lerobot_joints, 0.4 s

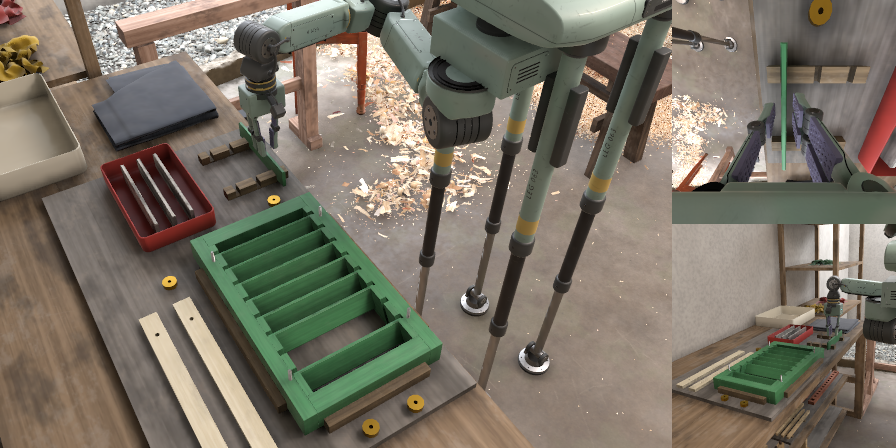R joints 108 98 -76 121 -76 98 -73, 502 -294 96, 1 0 -100, 100 -4 1, 22. Torso joints 587. Base. Camera 1007 747 981, -39 -59 -71, -83 56 0
{"j1.pos": 108.2, "j2.pos": 97.8, "j3.pos": -75.9, "j4.pos": 120.6, "j5.pos": -76.1, "j6.pos": 97.7, "j7.pos": -73.4, "grip.pos": 19, "t1.pos": 587.5, "forward.pos": 0.0, "left.pos": 0.0, "turn_left.pos": 0.0}

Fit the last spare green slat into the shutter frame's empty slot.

{"j1.pos": 107.9, "j2.pos": 96.3, "j3.pos": -79.2, "j4.pos": 121.5, "j5.pos": -79.0, "j6.pos": 96.2, "j7.pos": -73.0, "grip.pos": 18, "t1.pos": 587.5, "forward.pos": 0.0, "left.pos": -0.1, "turn_left.pos": 0.0}
